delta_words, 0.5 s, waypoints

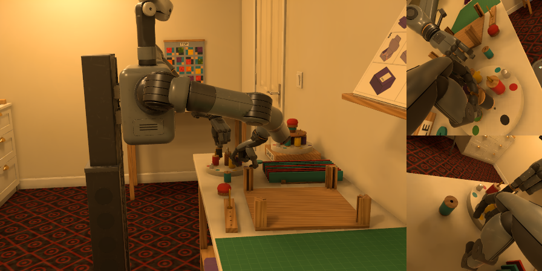R 158 507 1650, 0 100 0, -72 0 69, 29, tips 17 15 108, 27 78 109, 6 43 75, -13 40 66. L 65 467 1825, 4 100 -9, -45 10 89, 0, tips 17 -36 107, 24 -52 108, 6 -44 64, -13 -42 57. Base. Camera 560, 0 22 98, 100 2 0

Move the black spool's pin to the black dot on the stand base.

R left 69 near 19 tipaway 0 open 1t500499500i500500500m500500500r500500499 L right 1 down 3 tipaway 3 tipleft 2t501495497i500505499m500499499r500499500 B500500500
